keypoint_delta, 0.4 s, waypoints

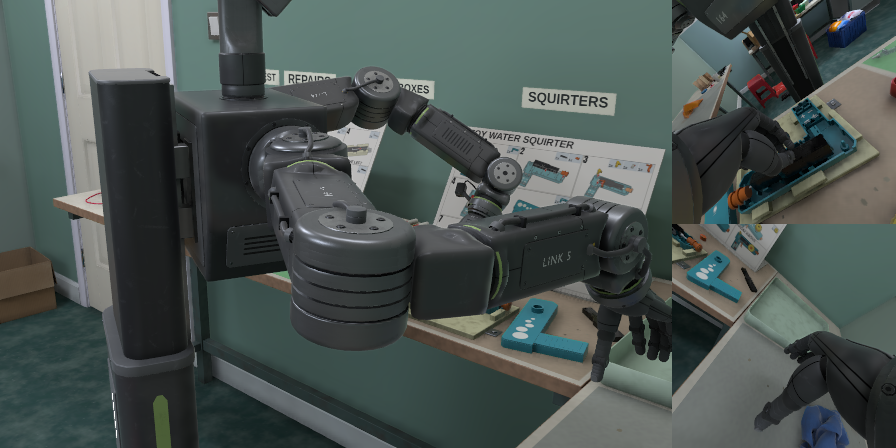R 330 385 726, 0 100 0, 80 0 60, 81, tips 13 -10 103, 18 89 104, 3 90 105, -11 90 102, -24 88 86. L 217 466 1230, -13 99 8, 65 2 76, 0, tips 13 -36 102, 19 -48 104, 5 -48 104, -8 -34 54, -18 -33 49. Base. Camera 1323, 0 29 96, 100 1 0

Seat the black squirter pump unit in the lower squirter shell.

R500500500 L495491503532502520488501469t499522502i500483501m500483501r500500501l500500501 B500500500
